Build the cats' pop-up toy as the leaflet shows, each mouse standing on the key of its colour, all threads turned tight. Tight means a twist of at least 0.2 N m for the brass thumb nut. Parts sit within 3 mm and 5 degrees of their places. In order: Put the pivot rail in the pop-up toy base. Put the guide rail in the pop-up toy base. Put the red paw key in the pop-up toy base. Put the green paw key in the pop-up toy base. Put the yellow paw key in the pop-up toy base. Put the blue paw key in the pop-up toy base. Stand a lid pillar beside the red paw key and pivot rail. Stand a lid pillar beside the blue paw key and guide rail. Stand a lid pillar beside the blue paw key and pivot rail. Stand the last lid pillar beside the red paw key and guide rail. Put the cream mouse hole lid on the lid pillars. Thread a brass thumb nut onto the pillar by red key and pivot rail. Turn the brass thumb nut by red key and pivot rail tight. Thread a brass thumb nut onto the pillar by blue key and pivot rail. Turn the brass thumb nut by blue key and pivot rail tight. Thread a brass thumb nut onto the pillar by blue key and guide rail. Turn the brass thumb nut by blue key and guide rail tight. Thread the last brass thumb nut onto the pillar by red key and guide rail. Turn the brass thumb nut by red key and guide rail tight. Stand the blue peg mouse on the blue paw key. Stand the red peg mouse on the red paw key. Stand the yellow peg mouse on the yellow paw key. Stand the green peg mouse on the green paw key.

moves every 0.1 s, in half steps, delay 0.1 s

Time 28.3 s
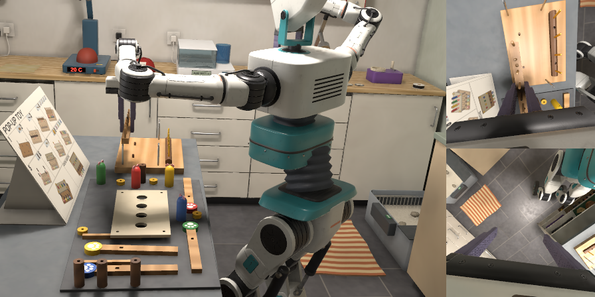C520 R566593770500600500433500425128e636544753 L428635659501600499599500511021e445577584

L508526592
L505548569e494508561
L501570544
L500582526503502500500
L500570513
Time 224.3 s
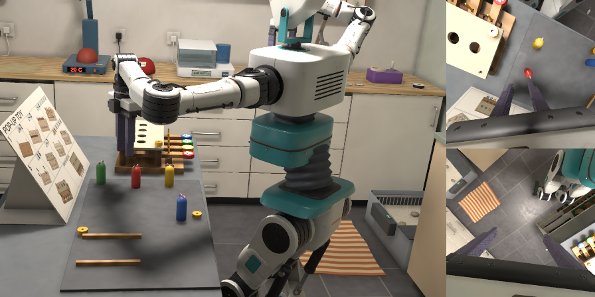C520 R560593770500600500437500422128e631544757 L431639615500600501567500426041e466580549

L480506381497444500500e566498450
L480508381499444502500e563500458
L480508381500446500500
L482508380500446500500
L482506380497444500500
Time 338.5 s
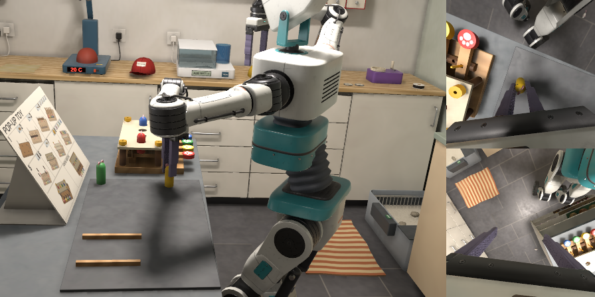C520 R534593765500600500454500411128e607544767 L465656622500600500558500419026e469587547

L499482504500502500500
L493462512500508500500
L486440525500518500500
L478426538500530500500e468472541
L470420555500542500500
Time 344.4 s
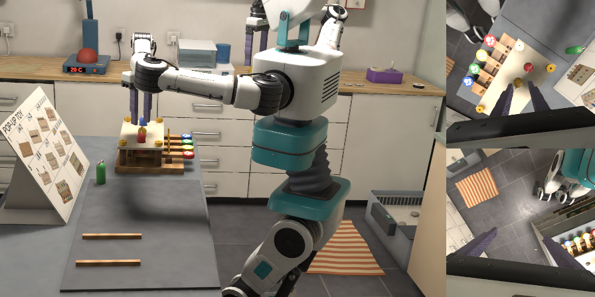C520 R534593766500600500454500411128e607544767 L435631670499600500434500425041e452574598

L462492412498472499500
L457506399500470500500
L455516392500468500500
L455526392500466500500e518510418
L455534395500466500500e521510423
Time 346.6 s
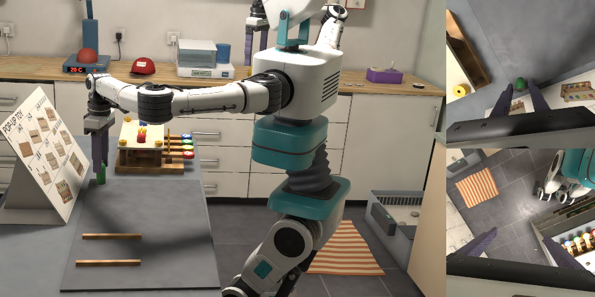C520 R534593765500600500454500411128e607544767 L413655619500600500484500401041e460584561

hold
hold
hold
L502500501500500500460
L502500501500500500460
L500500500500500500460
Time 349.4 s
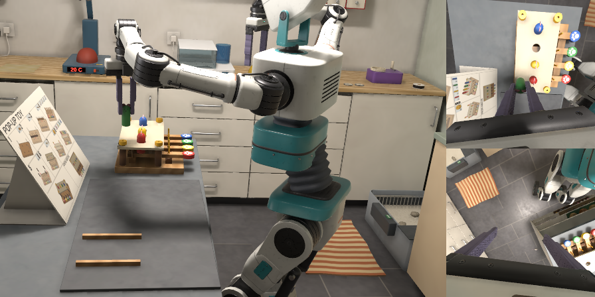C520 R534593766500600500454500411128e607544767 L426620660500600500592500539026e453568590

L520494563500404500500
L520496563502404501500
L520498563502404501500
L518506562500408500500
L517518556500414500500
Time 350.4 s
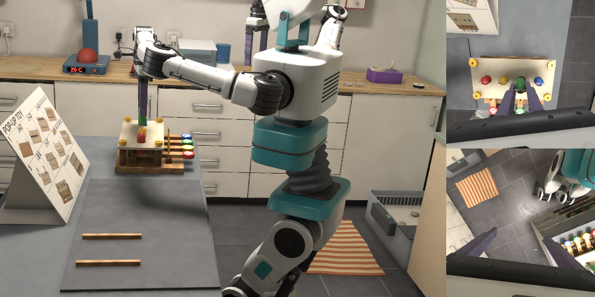C520 R534593766500600500454500411128e607544767 L435630688500600500471500596026e456568616

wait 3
L500500500
hold
hold
L500502500
L501508498
L501510498
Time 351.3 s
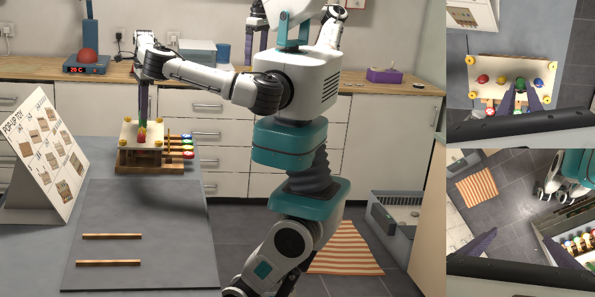C520 R534593765500600500454500411128e607544767 L435632689500600500469500595026e456569616

L500510500
L498510499
L498512499
L500510500
L500510500
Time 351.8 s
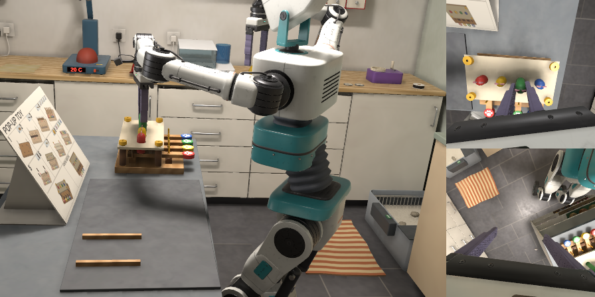C520 R534593766500600500454500411128e607544767 L435635688500600500469500595026e455571616

L500510500
L500510500
L500510500
L500510500
L500510500
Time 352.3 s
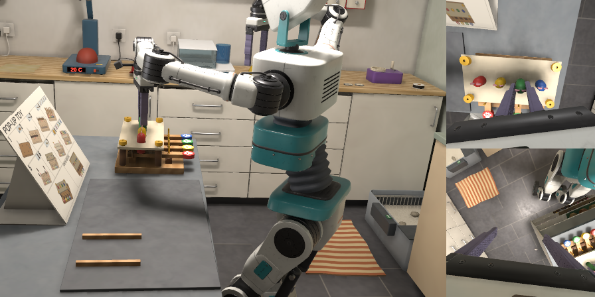C520 R534593765500600500454500411128e607544767 L435638688500600500469500595026e455572616

L500510500
L500510500
L500510500
L500510500
L500510500
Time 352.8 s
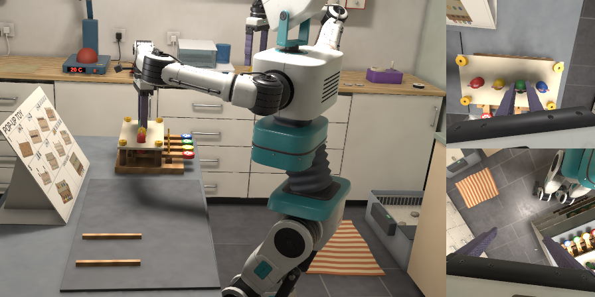C520 R534593765500600500454500411128e607544767 L435641688500600500469500595026e455574616

L500510500
L500510500
L500508500
hold
hold
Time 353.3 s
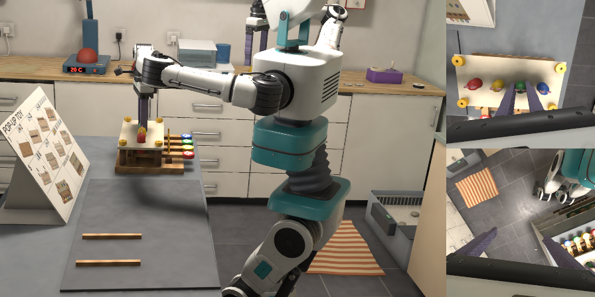C520 R534593765500600500454500411128e607544767 L435643688500600500469500595026e455575616

L500502500500500500517
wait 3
L500502500
hold
L500494500
L500482500
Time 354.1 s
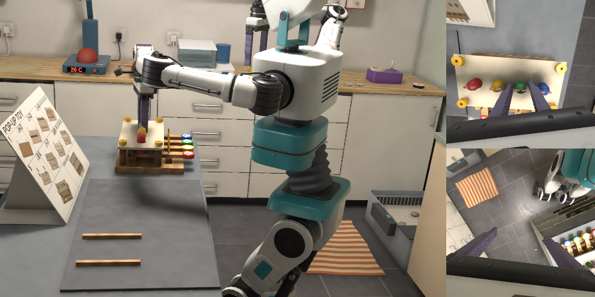C520 R534593765500600500454500411128e607544767 L435644688500600500469500595043e455575616

L501460498
L505434496
L515420487
L530422470
L544426456
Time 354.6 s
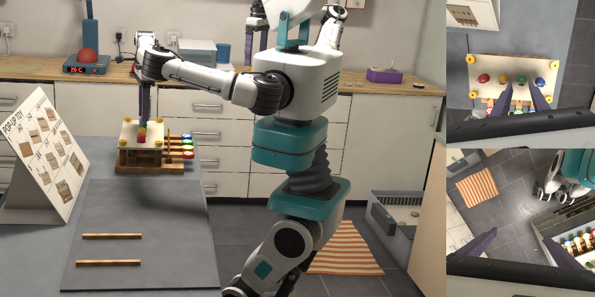C520 R534593766500600500454500411128e607544767 L437631687500600500469500595043e455568614

L556426444
L560432442
L556440447e507464452
L542454459
L528470474
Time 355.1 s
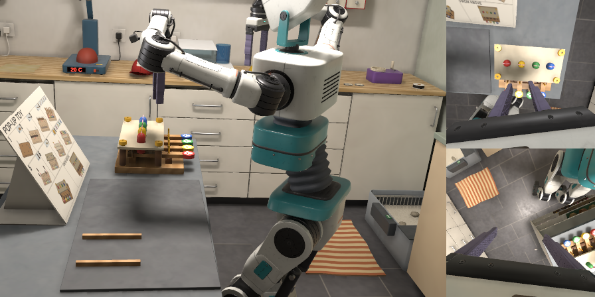C520 R534593765500600500454500411128e607545767 L451611673499600501469499595043e456558599

L517484485
hold
hold
L500500500
hold
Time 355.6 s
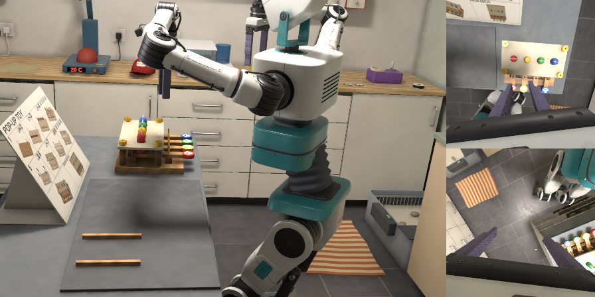C520 R534593765500600500454500411128e607545767 L455607669500600500469500595043e456556596

hold
hold
hold
hold
hold
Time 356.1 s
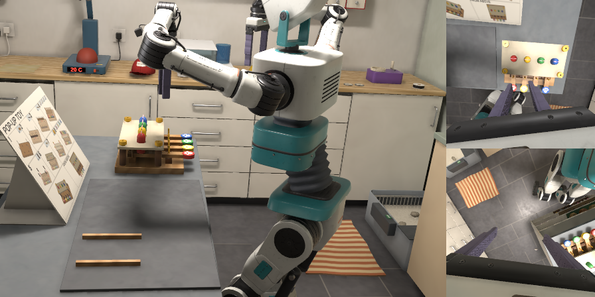C520 R534593765500600500454500411128e607545767 L455607669500600500469500595043e456556596

hold
hold
hold
hold
hold
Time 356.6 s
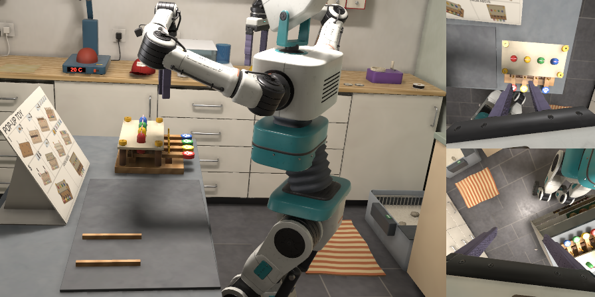C520 R534593765500600500454500411128e607545767 L455607669500600500469500595043e456556596

done
